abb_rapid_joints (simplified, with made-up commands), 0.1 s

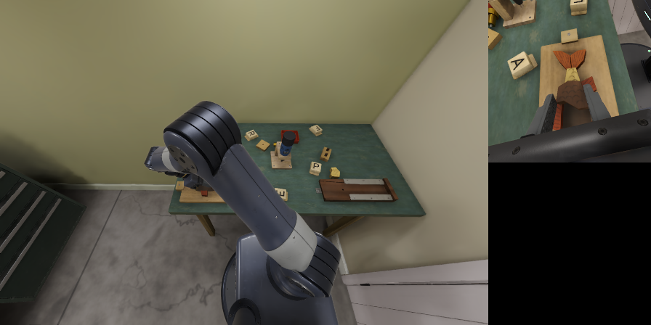R joints -56 50 79 -27 86 -31, 363 272 70, 9 -66 -74, -99 -14 0, 43. Torso joints 517. Base. Camera 14 154 673, 58 -1 -81, -1 -100 0
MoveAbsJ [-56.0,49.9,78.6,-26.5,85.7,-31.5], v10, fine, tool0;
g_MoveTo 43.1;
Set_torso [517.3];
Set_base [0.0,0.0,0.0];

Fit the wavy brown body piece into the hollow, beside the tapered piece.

MoveAbsJ [-56.1,50.6,78.0,-26.5,85.6,-31.3], v40, fine, tool0;
g_MoveTo 29.2;
